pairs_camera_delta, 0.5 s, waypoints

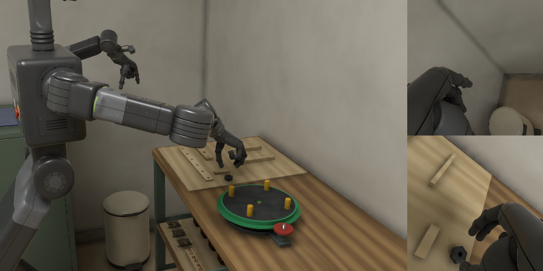R 87 96 1462, -3 94 35, 96 -7 28, 39, tips 15 20 124, 23 74 125, 6 74 126, -10 40 66, -21 39 60. L -323 -225 1866, -3 94 35, -49 29 -82, 72, tips 15 12 123, 16 -106 124, 6 -44 74, -10 -40 66, -21 -39 59. Base. Camera 668, 3 -94 -35

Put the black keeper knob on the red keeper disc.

R: position x=+1 y=+38 z=+10 grip=-12 thumb thumb_x=+0 thumb_y=+8 thumb_z=+0 index index_x=+0 index_y=-8 index_z=+0 middle middle_x=+0 middle_y=-9 middle_z=+0 ring ring_x=+0 ring_y=+0 ring_z=+0 little little_x=+0 little_y=+0 little_z=+0 | L: position x=+0 y=+0 z=+0 thumb thumb_x=+0 thumb_y=+0 thumb_z=+1 index index_x=-1 index_y=-1 index_z=+0 middle middle_x=+0 middle_y=+0 middle_z=+0 ring ring_x=+0 ring_y=+0 ring_z=+0 little little_x=+0 little_y=+0 little_z=+0 | base forward=+0 left=+0 turn_left=+0.0
